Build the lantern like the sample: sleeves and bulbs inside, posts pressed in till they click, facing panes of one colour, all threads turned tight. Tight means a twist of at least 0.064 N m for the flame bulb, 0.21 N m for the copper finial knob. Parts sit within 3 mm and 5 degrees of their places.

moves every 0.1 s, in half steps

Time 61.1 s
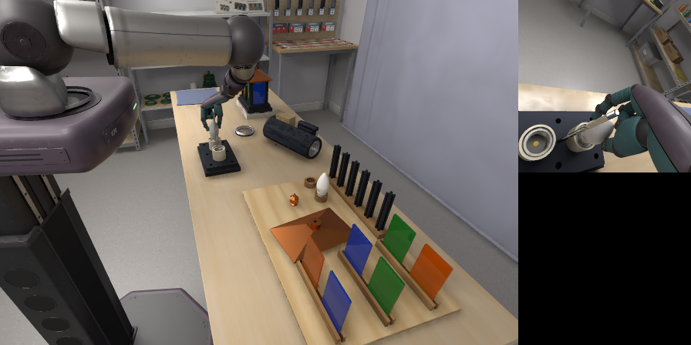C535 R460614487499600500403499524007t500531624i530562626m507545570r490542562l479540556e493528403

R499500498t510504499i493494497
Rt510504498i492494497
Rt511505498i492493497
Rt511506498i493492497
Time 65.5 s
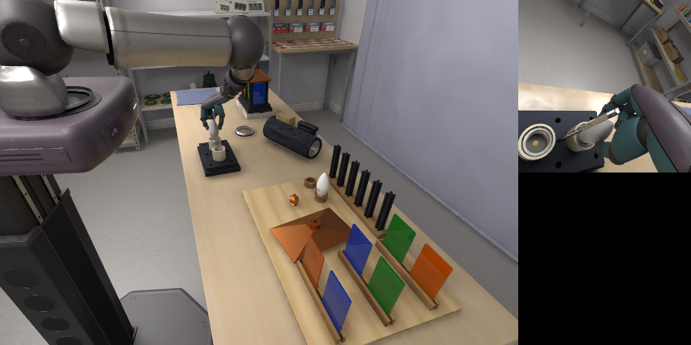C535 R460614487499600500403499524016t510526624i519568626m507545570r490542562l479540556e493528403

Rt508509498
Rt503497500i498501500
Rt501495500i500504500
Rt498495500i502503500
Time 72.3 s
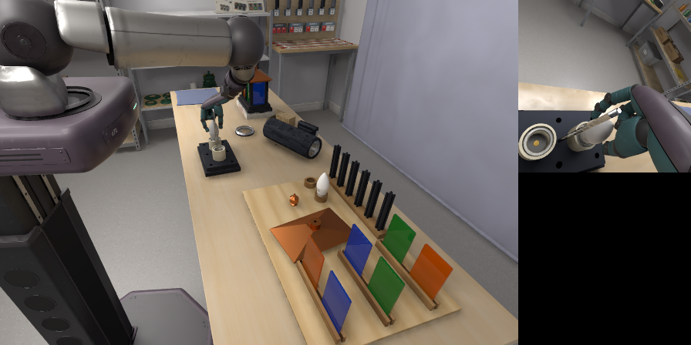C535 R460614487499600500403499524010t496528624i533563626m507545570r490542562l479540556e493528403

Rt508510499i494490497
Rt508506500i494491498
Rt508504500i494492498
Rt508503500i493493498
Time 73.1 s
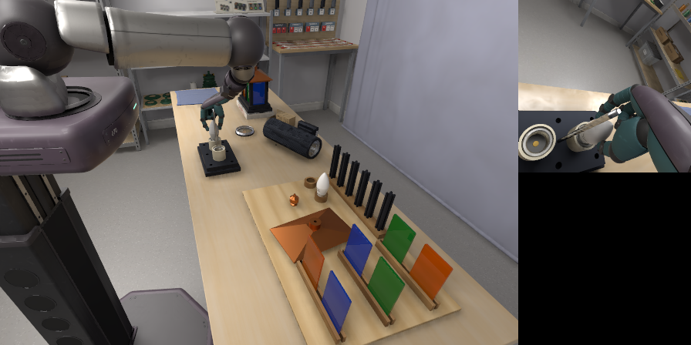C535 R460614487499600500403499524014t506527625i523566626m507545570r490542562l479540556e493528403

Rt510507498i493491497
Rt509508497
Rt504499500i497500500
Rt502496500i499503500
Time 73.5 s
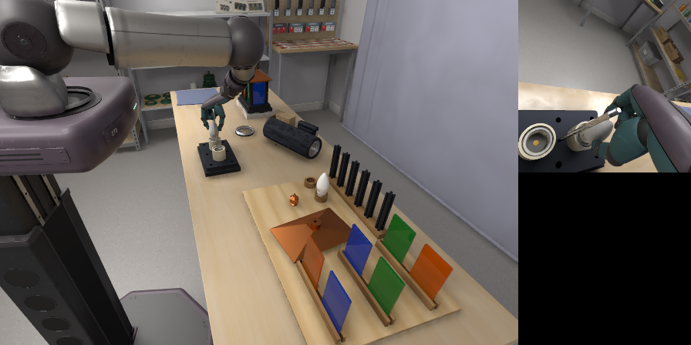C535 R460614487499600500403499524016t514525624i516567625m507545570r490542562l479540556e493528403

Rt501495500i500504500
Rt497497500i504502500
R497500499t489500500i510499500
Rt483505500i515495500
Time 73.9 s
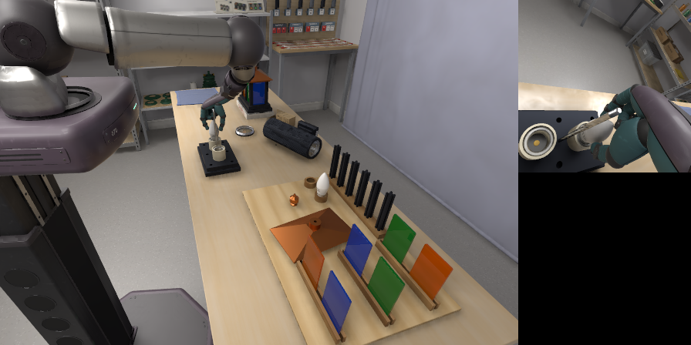C535 R460614487499600500403499524022t511520624i520571626m507545570r490542562l479540556e493528403

Rt484509500i515492500
Rt492509499i508492499
Rt501510500i500491499
Rt507510500i494490498
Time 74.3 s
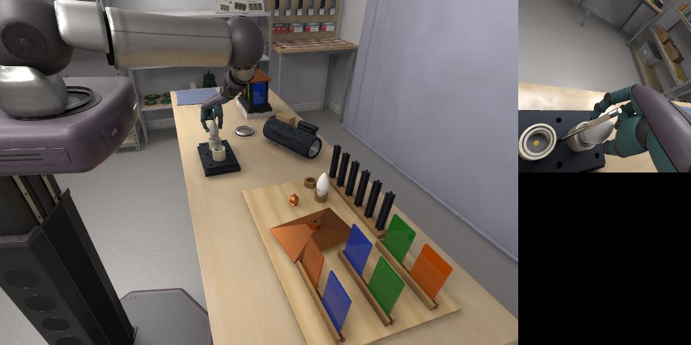C535 R460614487499600500403499524008t497530624i533562625m507545570r490542562l479540556e493528403

Rt507509500i493490498
Rt507504500i494493498
Rt508504500i494493498
Rt509503499i493494497
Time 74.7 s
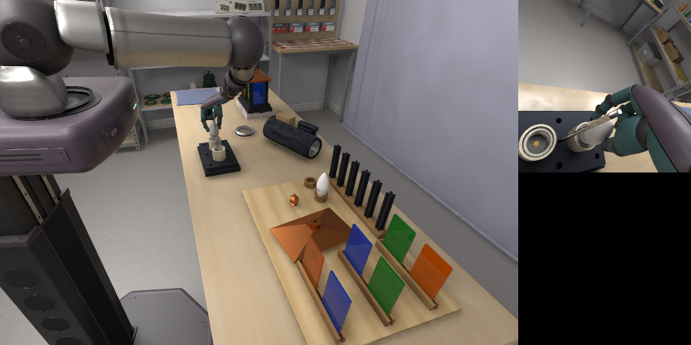C535 R459614487499600500403499524007t500531625i530562626m507545570r490542562l479540556e493528403

Rt510504499i493494497
Rt511504498i492494497
Rt511506498i492493497
Rt511507498i493492497
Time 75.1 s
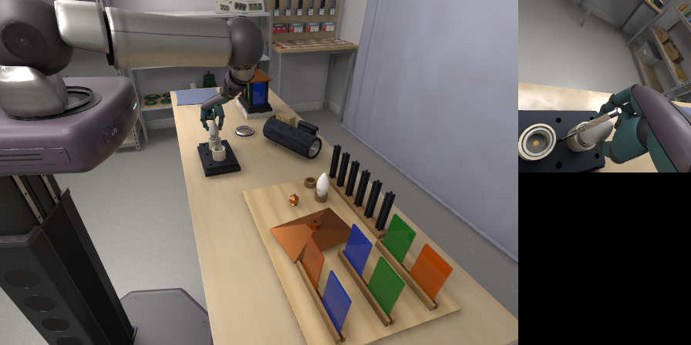C535 R460615487499600500403499524014t508526624i522566626m507545570r490542562l479540556e493528403

Rt509508498i494491498
Rt507509498
Rt502498500i498502500
Rt501495499i500504499
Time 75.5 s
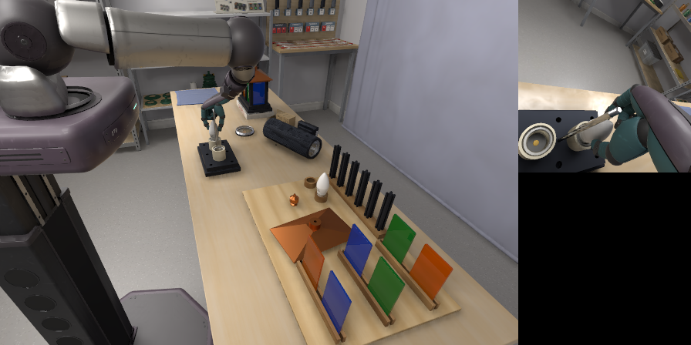C535 R460615487499600500403499524017t514524625i515568626m507545570r490542562l479540556e493528403

Rt499496499i502504499
Rt493498500i508502500
Rt486503500i514497500
Rt483508500i516492500
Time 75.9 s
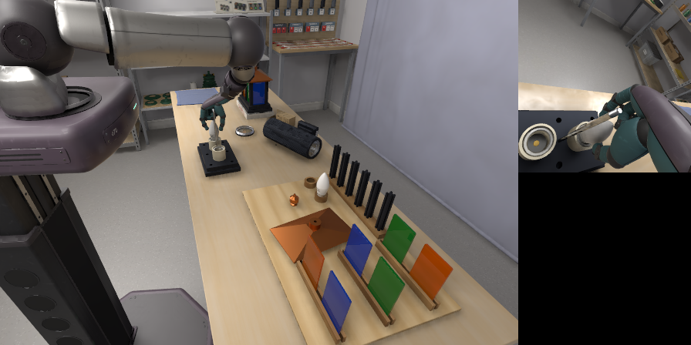C535 R460614487499600500403499524022t507521624i523571625m507545570r490542562l479540556e493528403

Rt488509500i510491500
Rt497509500i503492500
Rt505510500i496491499
Rt508510500i494490498
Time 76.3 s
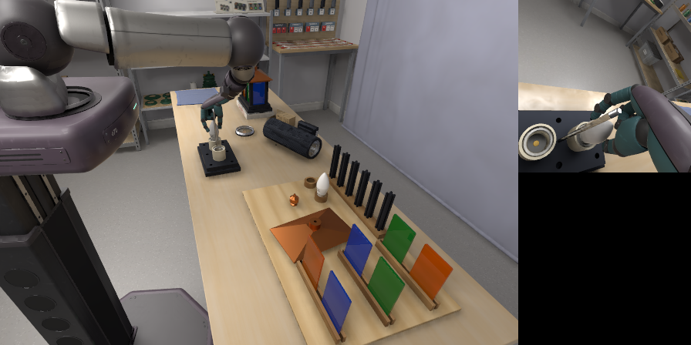C535 R460614487499600500403499524006t498532624i532561625m507545570r490542562l479540556e493528403

Rt507505500i494492498
Rt508504500
Rt509504499i494494497
Rt510504499i493494497
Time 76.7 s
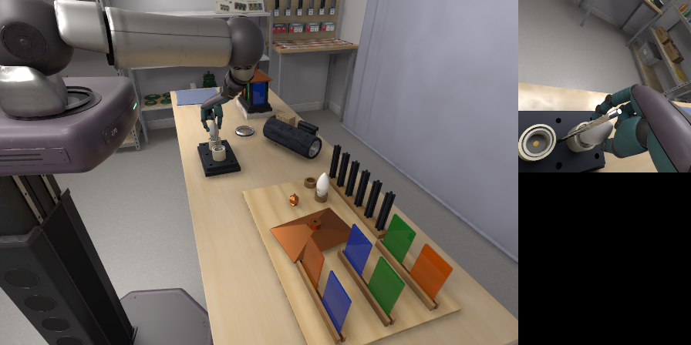C535 R459614487499600500403499524008t501531624i530562626m507545570r490542562l479540556e493528403

Rt511504499i492494497
Rt512505498i492494497
Rt511506498i492493497
Rt511507498i494492498
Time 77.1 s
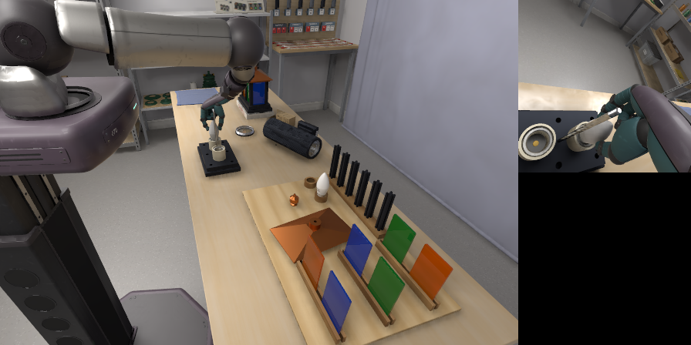C535 R460615487499600500403499524015t509526624i520567625m507545570r490542562l479540556e493528403

Ri496491498
Rt504499500i497501500
R499498496t502496500i498504500
Rt501495500i500504500
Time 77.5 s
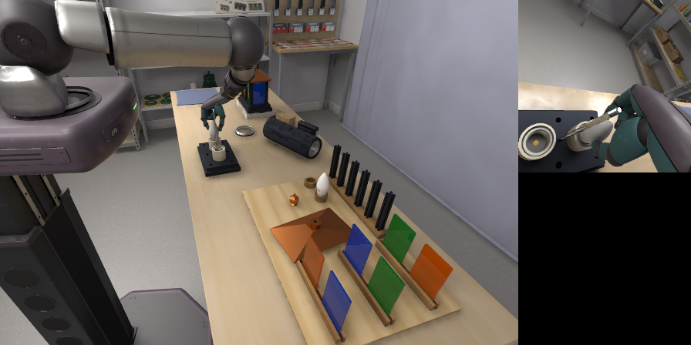C535 R460614487499600500403499524019t514523624i515569626m507545570r490542562l479540556e493528403

Rt496497500i505502500
Rt488501500i512498500
Rt484506500i516494500
Rt485509500i513492500
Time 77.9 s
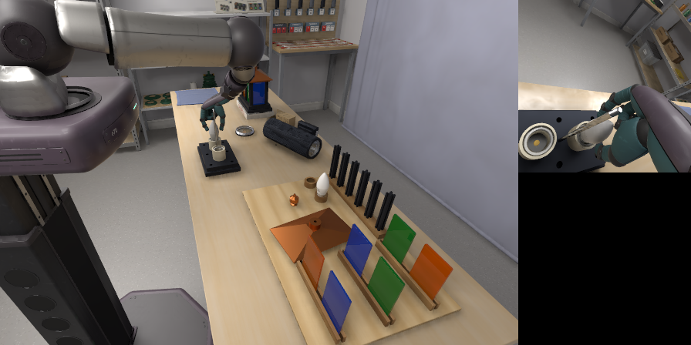C535 R460615487499600500403499524020t503522625i527569626m507545570r490542562l479540556e493528403

Rt494509499i506492499
Rt502510499i498491498
Rt507510500i494490498
Rt509506500
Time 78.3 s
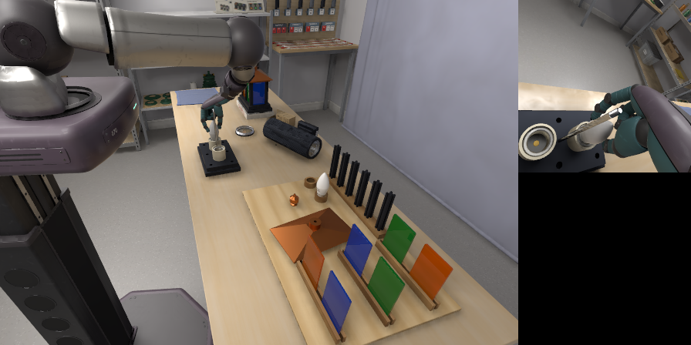C535 R460615487499600500403499524006t498532624i532561625m507545570r490542562l479540556e493528403

Ri494492498
R499500498t509504500i494493498
Rt509504499i493493497
Rt511504499i493494497
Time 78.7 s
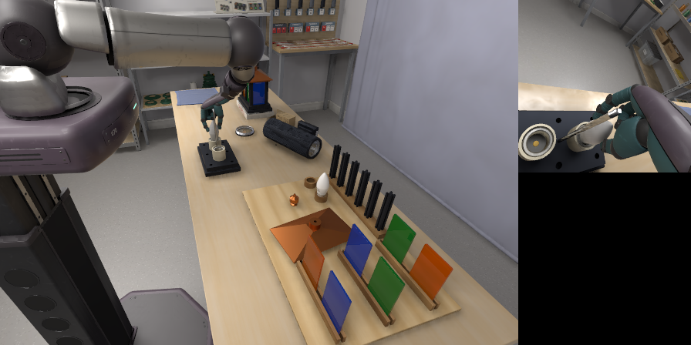C535 R460614487499600500403499524009t501530624i528563626m507545570r490542562l479540556e493528403

Rt512505499i492493497
Rt512506498i492493497
Rt511507498i493492497
Rt510508498i495491498
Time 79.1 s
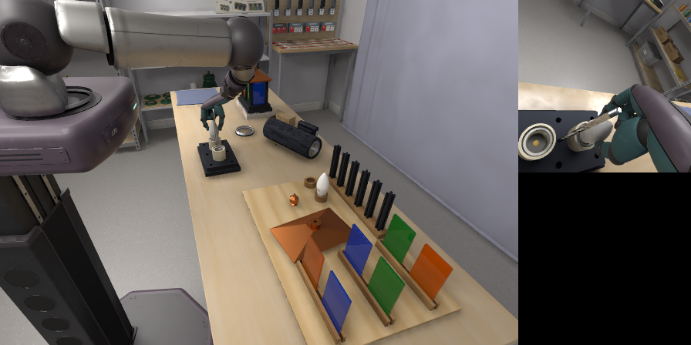C535 R460615487499600500403499524016t510525624i518567625m507545570r490542562l479540556e493528403

Rt505499500i496500500
Rt502497500i498502500
Rt501495500i499504500
Rt498496500i503503500
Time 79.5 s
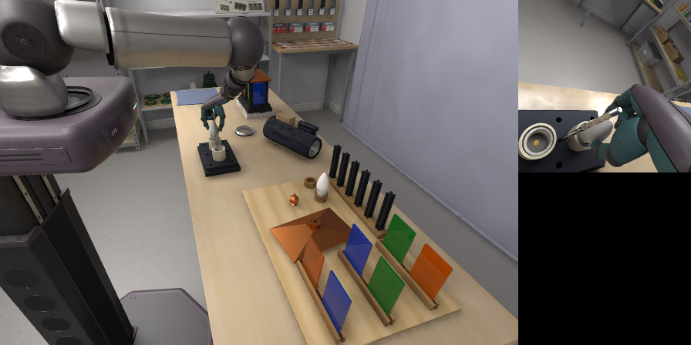C535 R460615487499600500403499524020t514522624i514570626m507545570r490542562l479540556e493528403

Rt491499500i509500500
Rt485504500i515495500
Rt484509500i516492500
Rt490509499i509491499
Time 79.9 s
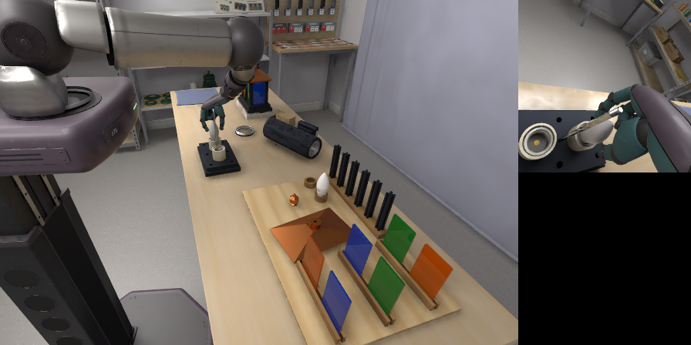C535 R460615487499600500403499524017t500524625i530567626m507545570r490542562l479540556e493528403

Rt499510500i501491499
Rt506510499i495490498
Rt508510500i494490498
Rt508505500i494493498
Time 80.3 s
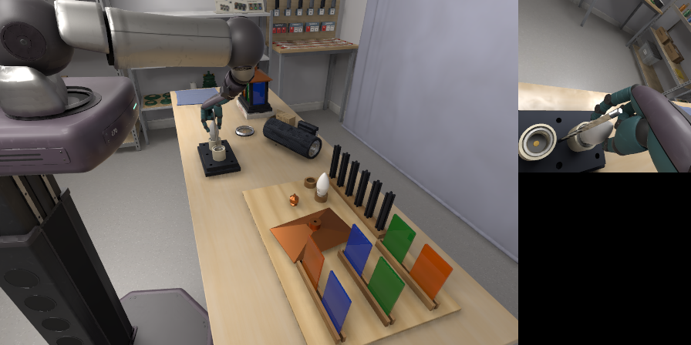C535 R460615487499600500403499524005t498533624i532561626m507545570r490542562l479540556e493528403

Rt508504500
Rt509503499i493494497
Rt510503499i493494497
Rt511504498i492494497
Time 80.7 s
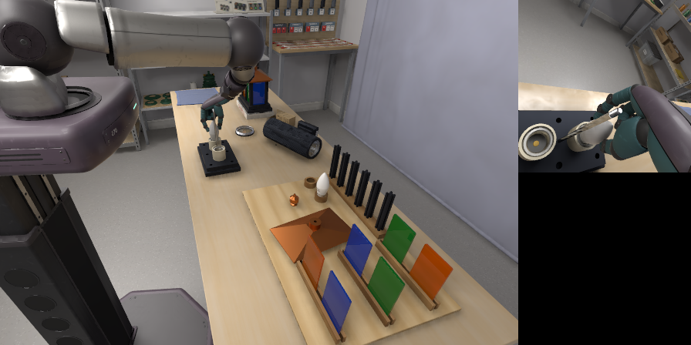C535 R460615487499600500403499524010t502529624i527564626m507545570r490542562l479540556e493528403

Rt511505498i492493497
Rt511507498i493492497
Rt510508498i494491497
Rt508509498
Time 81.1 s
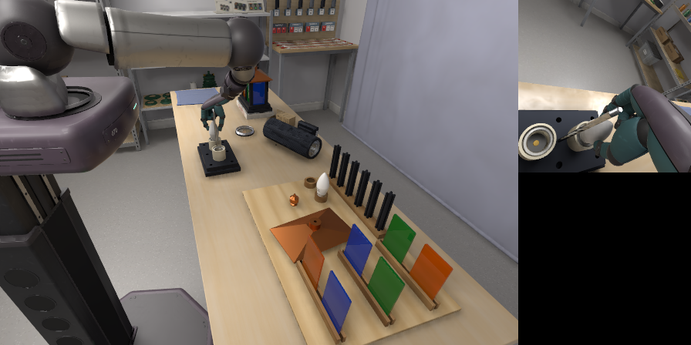C535 R460615487499600500403499524016t512525624i517567625m507545570r490542562l479540556e493528403

Rt503498500i497501500
Rt501496500i499504500
Rt499496500i501504500
Rt494498500i507502500
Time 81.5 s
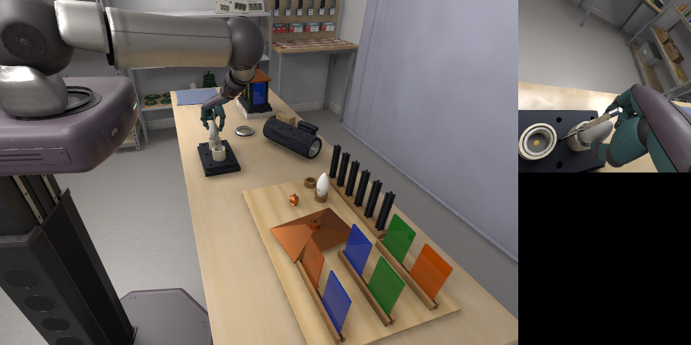C535 R460615487499600500403499524021t514521624i515570625m507545570r490542562l479540556e493528403

R497500499t487502500i513498500
Rt483507500i516493500
Rt487509500i512491500
Rt495509499i504492499
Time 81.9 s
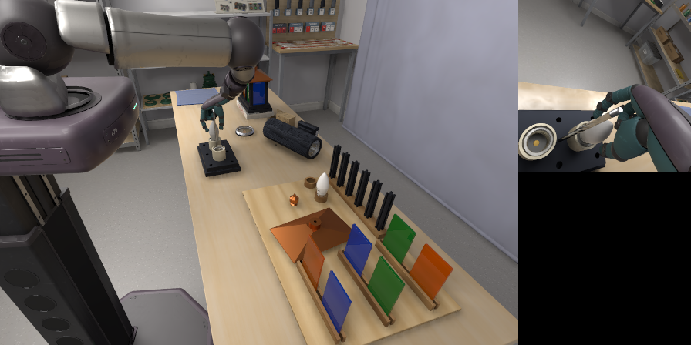C535 R460615487499600500403499524014t497526625i532565625m507545570r490542562l479540556e493528403

Rt504510499i497491498
Rt508510499i494490498
Rt508505500i494492498
Rt508504500
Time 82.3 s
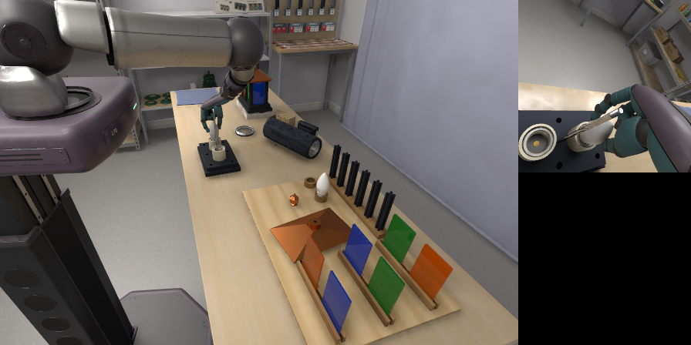C535 R459615487499600500403499524006t499532624i532561625m507545570r490542562l479540556e493528403

Rt509504500i494493498
Rt510504499i493494497
Rt511504499i492494497
Rt511505498i491493497
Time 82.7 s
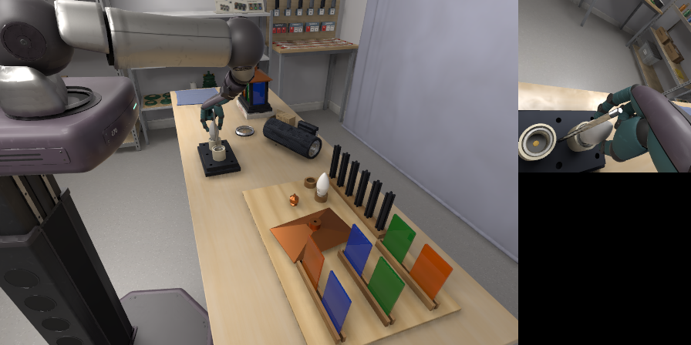C535 R460615487499600500403499524012t504528624i526565625m507545570r490542562l479540556e493528403

Rt512507498i492492497
Rt511508498i493491498
Rt509509498i495491498
Rt504500500i497500500
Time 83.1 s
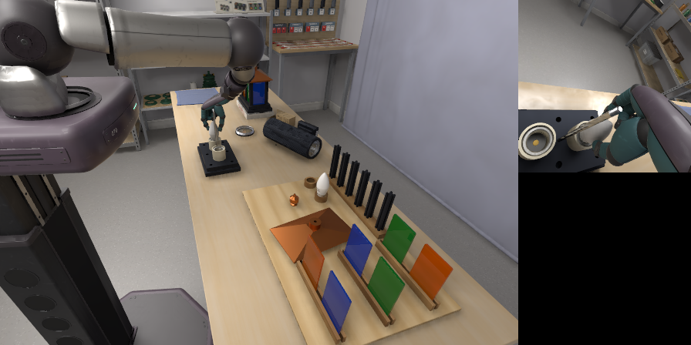C535 R460615487499600500403499524017t513524624i516567626m507545570r490542562l479540556e493528403

Rt502497500i499503500
Rt501496500i500504500
Rt497497500i504503500
Rt489501500i510500500
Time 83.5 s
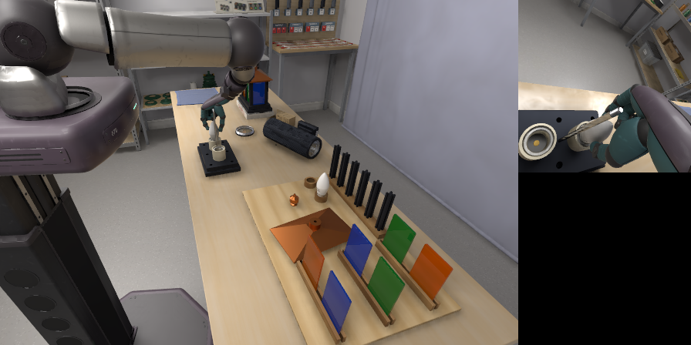C535 R460615487499600500403499524022t514520625i516571626m507545570r490542562l479540556e493528403

Rt484505500i516495500
Rt485509499i515492499
Rt492509499i508491499
Rt500510500i499491499
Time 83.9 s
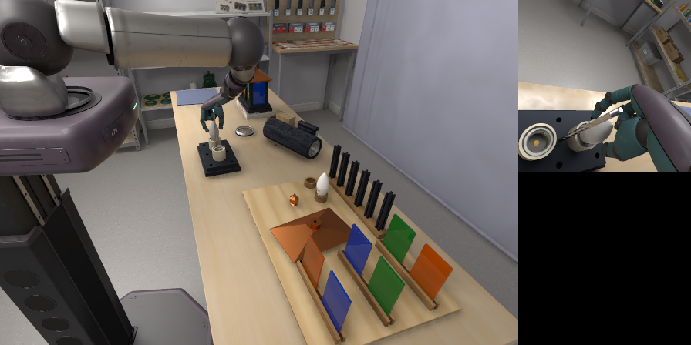C535 R460615487499600500403499524011t496528624i533564625m507545570r490542562l479540556e493528403

Rt506510500i494490498
Rt508509500i494490498
Rt508505500i495493498
Rt509504500i495494498
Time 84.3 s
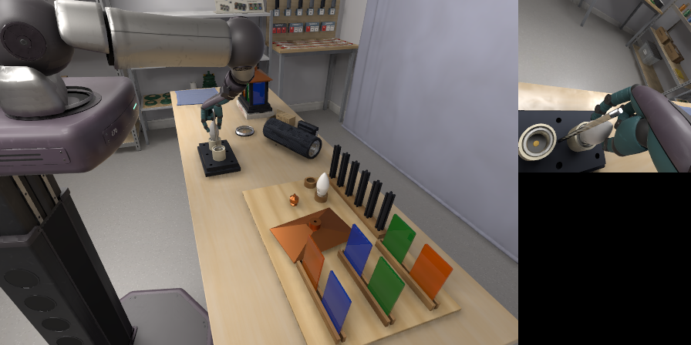C535 R460615487499600500403499524005t499532624i531561625m507545570r490542562l479540556e493528403

Rt510503499i493494497
Rt511504499i492495497
Rt512504498i492494497
Rt512506498i492494497
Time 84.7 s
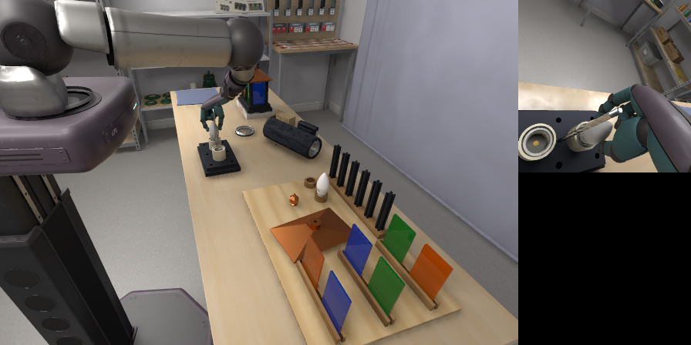C535 R460615487499600500403499524013t505527624i524565625m507545570r490542562l479540556e493528403

Rt511507498i493493498
R499498496t510508498i494492498
hold
Rt503497500i498502500
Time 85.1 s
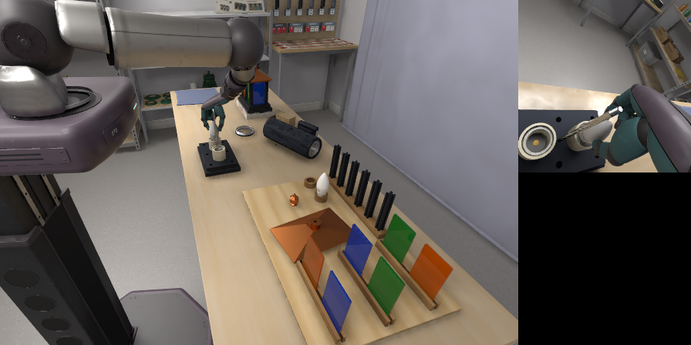C535 R460615487499600500403499524016t513525624i515567625m507545570r490542562l479540556e493528403

Rt502495500i500505500
Rt499495500i502504500
Rt493498500i508501500
Rt486503500i514496500
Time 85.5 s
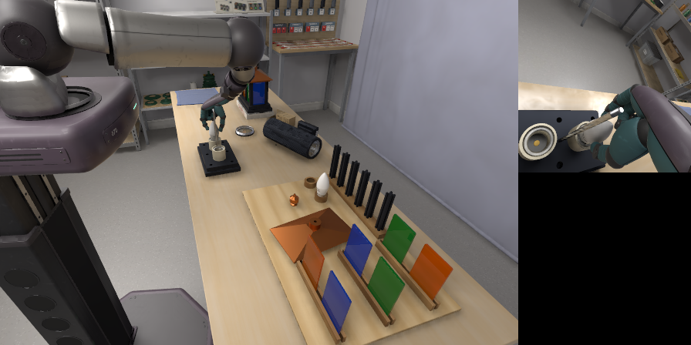C535 R460615487499600500403499524023t512520624i518571625m507545570r490542562l479540556e493528403

Rt483508500i515493500
Rt488509500i510492500
Rt497510500i503492499
Rt505510499i497490498
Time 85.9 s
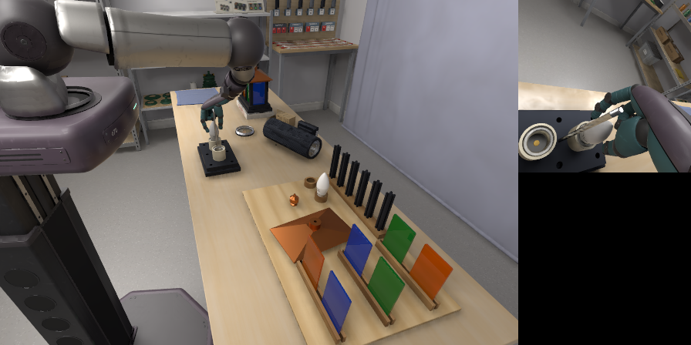C535 R460615487499600500403499524010t496529624i533563625m507545570r490542562l479540556e493528403

Rt508510500i494490498
R499500498t508505500i494492498
Rt508503500i494493498
Rt509503500i494494498
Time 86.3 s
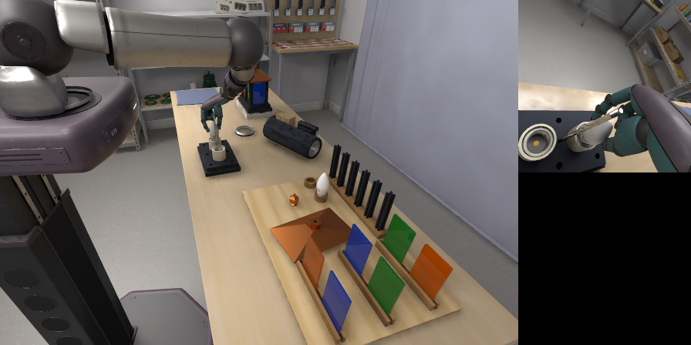C535 R459615487499600500403499524006t500532624i530561626m507545570r490542562l479540556e493528403

Rt510503499i493494497
Rt511504499i492494497
Rt512504498i492494497
Rt512506498i493493497
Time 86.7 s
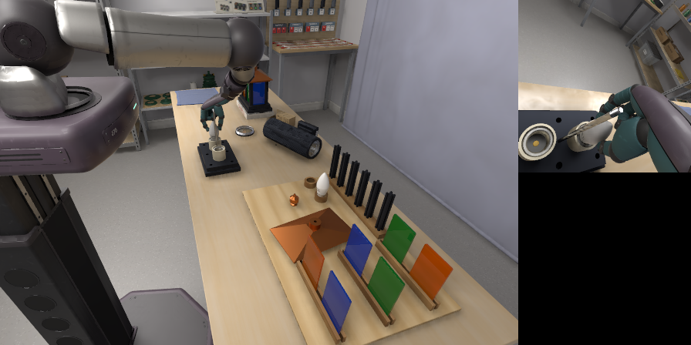C535 R460615487499600500403499524013t506527624i523566625m507545570r490542562l479540556e493529403

Rt511507498i494492498
R499498496t509508498i496491498
Rt504498500i497501500
Rt502495500i499503500
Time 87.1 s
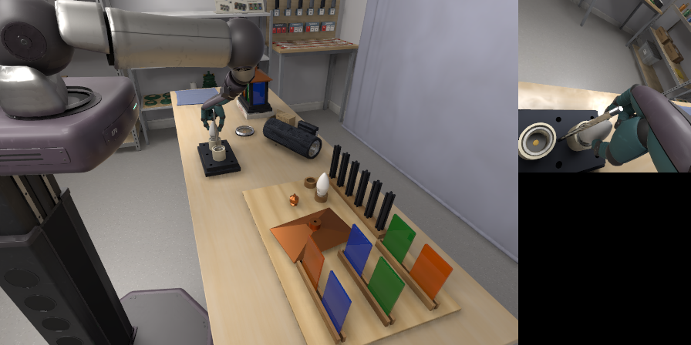C535 R460615487499600500403499524017t514525624i515568625m507545570r490542562l479540556e493529403

Ri500504500
Rt495497500i505502500
Rt488501500i512499500
Rt483506500i516494500
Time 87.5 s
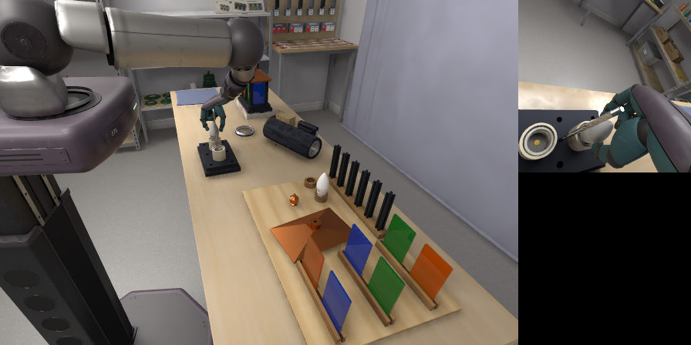C535 R460615487499600500403499524022t509521624i521571626m507545570r490542562l479540556e493528403

Rt485509500i513492500
Rt494509500i506491499
Rt502510500i498491499
Rt508510499i494490498
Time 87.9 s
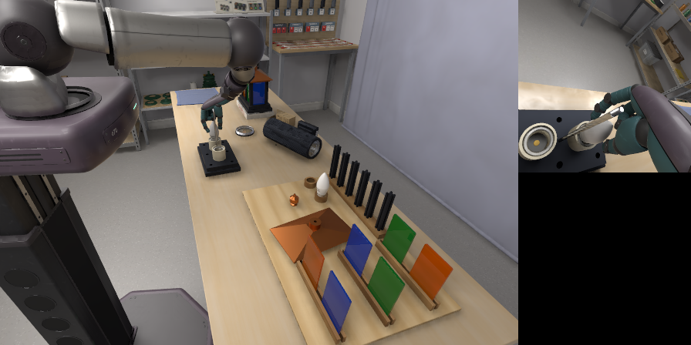C535 R460615487499600500403499524007t497531625i533561625m507545570r490542562l479540556e493528403

Rt508506500
Rt508504500i495493498
Rt508504500i494494498
Rt509504499i493495497
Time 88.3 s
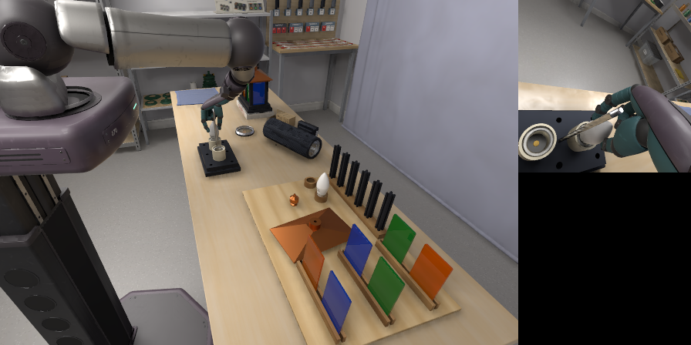C535 R460615487499600500403499524007t501531625i529561626m507545570r490542562l479540556e493528403

Rt510504498i493495497
Rt511505498i493494497
Rt511506498i493494498
Rt511507498i493493498
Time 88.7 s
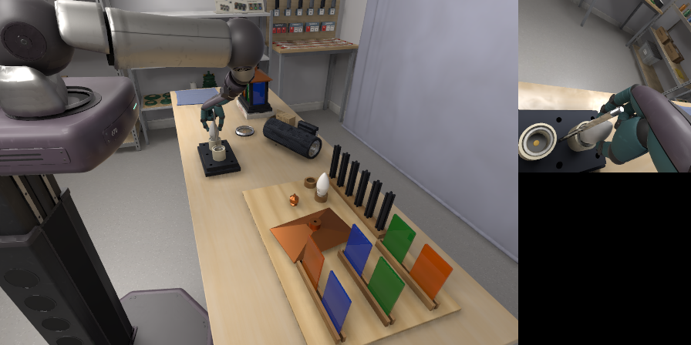C535 R460615487499600500403499524014t508526624i521565625m507545570r490542562l479540556e493529403

Rt509508498i494492498
Rt505499500i496501500
Rt502497500i498503500
Rt501496500i500505500
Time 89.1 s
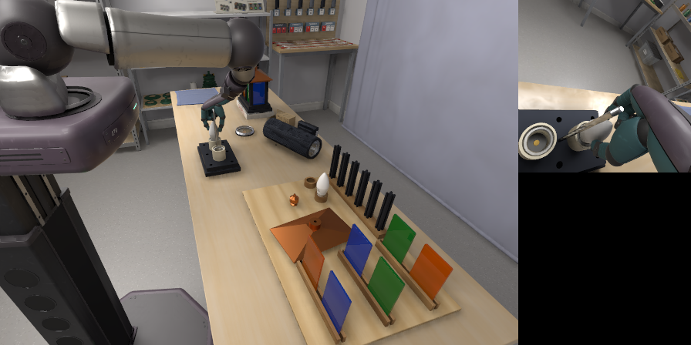C535 R460615487499600500403499524018t514523624i515568625m507545570r490542562l479540556e493528403

Rt498497500i503504500
R499500498t491499500i509501500
Rt485504500i515496500
Rt483508500i515492500
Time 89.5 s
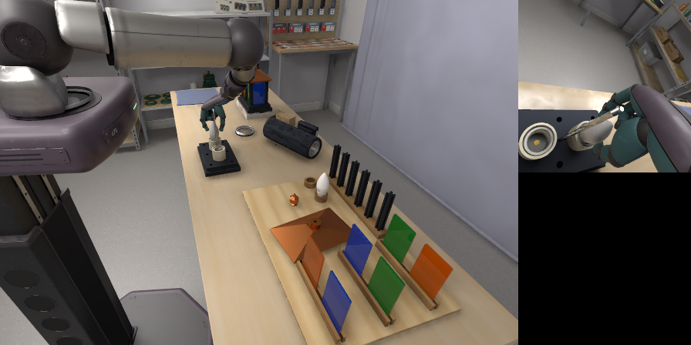C535 R460615487499600500403499524021t506521625i524570626m507545570r490542562l479540556e493529403

Rt490509499i509491499
Rt499510499i501491499
Rt506510499i495490498
Rt508509500i494490498
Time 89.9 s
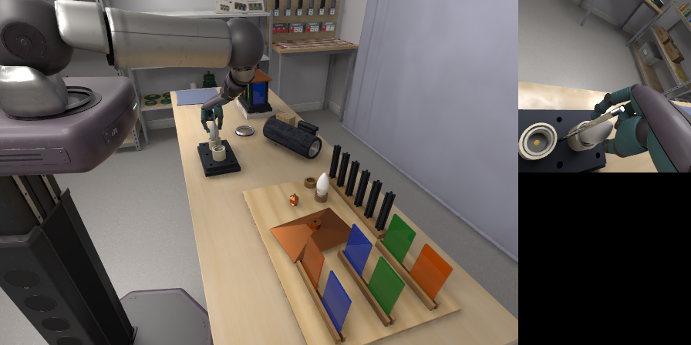C535 R460615487499600500403499524005t498532624i532561625m507545570r490542562l479540556e493529403

Rt508504500i495493498
Ri495494498
Rt509503500i494494498
Rt510503499i493495497
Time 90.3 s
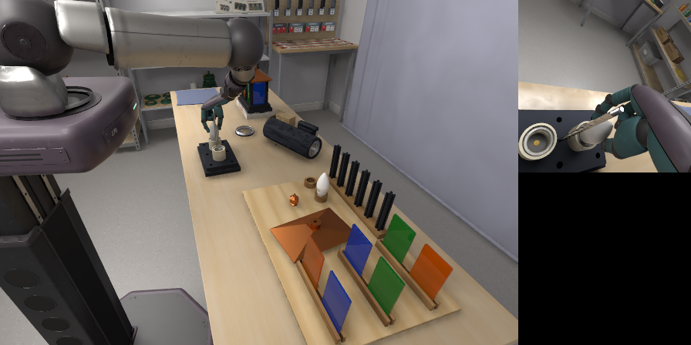C535 R460615487499600500403499524007t501531624i530562626m507545570r490542562l479540556e493529403

Rt511503499i492495497
Rt512504498i491494497
Rt512505499i492493498
Rt511506499i493492498
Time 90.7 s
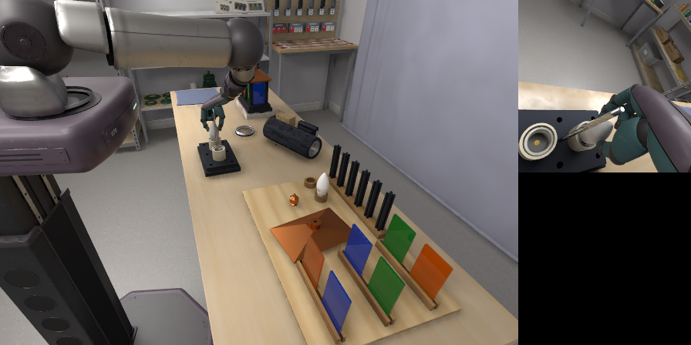C535 R460615487499600500403499524013t508527624i520566625m507545570r490542562l479540556e493529403

Rt510507498i496492498
Rt506497500i497502500
Rt504494500i499505500
Rt501494500i500505500
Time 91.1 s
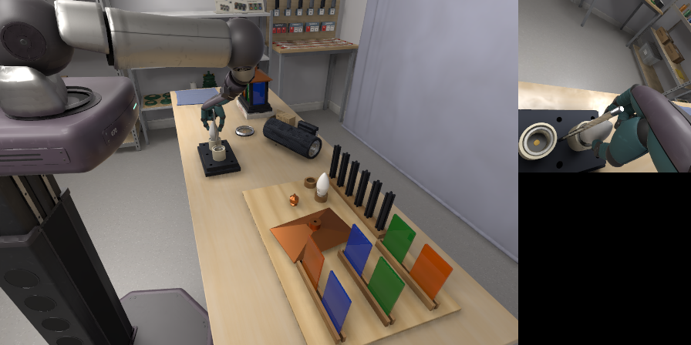C535 R460615487499600500403499524018t514524624i515569625m507545570r490542562l479540556e493529403

Rt494497500i506502500
Rt487502500i513498500
Rt483507500i516493500
Rt487509500i512491500
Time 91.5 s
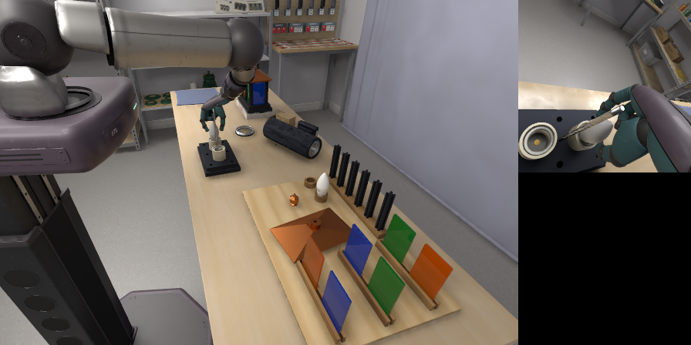C535 R460615487499600500403499524019t502523624i528569626m507545570r490542562l479540556e493529403

Rt495509500i504491499
Rt504510500i497491498
Rt508510500i494490498
Rt508506500i494492498
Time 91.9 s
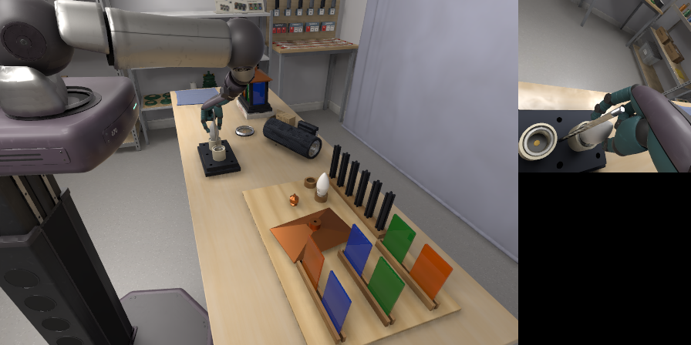C535 R460615487499600500403499524005t499533624i532561625m507545570r490542562l479540556e493529403

Rt507503500
Rt508503500i494494498
Rt510502499i493494497
Rt511502499i491495497
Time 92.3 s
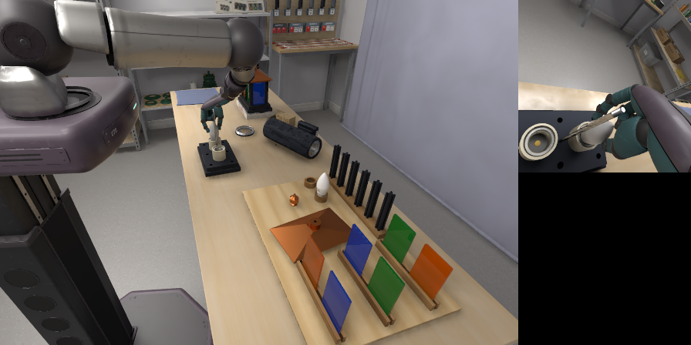C535 R460615486499600499403499524007t500532623i528563625m507545570r490542562l479540556e493529403

Rt513502499i491495497
R500500500t514503500i491493498
Rt514503499i494493498
Ri495493498
